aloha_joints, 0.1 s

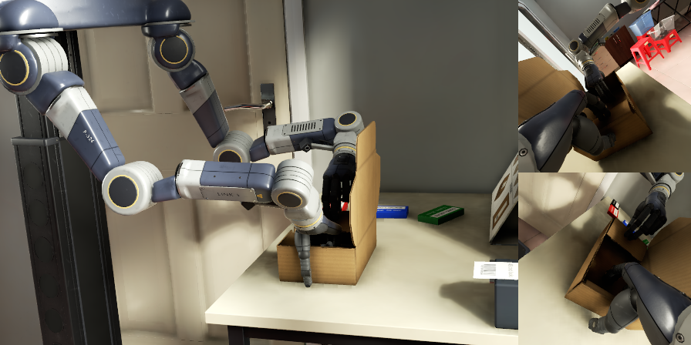R joints -11 43 -7 44 43 -82 -87, 527 23 16, 2 3 -100, -15 99 3, 73, tips 15 3 124, 24 91 125, 6 91 125, -10 40 67, -22 39 60. L joints 46 30 -33 71 72 -94 -85, 483 212 73, 9 -32 -94, -23 92 -33, 31, tips 16 -24 124, 24 -70 126, 6 -70 125, -10 -40 66, -22 -39 60. Torso joints 588. Base. Camera 1125 -1115 498, -52 83 -21, 85 51 -7
[0.795, 0.520, -0.568, 1.236, 1.253, -1.636, -1.487, 0.32, 0.016, -0.024, 0.124, 0.024, -0.070, 0.126, 0.006, -0.070, 0.125, -0.010, -0.040, 0.066, -0.022, -0.039, 0.060, -0.188, 0.748, -0.119, 0.772, 0.758, -1.438, -1.525, 0.76, 0.015, 0.003, 0.124, 0.024, 0.091, 0.125, 0.006, 0.091, 0.125, -0.010, 0.040, 0.067, -0.022, 0.039, 0.060, 0.588, 0.000, 0.000, 0.000]

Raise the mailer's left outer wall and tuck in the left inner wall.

[0.791, 0.525, -0.567, 1.227, 1.256, -1.633, -1.487, 0.36, 0.015, -0.021, 0.125, 0.021, -0.071, 0.126, 0.001, -0.073, 0.125, -0.010, -0.041, 0.066, -0.021, -0.039, 0.059, -0.192, 0.758, -0.125, 0.720, 0.741, -1.418, -1.523, 0.84, 0.015, 0.003, 0.124, 0.024, 0.090, 0.126, 0.006, 0.105, 0.127, -0.010, 0.040, 0.067, -0.023, 0.037, 0.060, 0.587, 0.000, 0.000, 0.000]
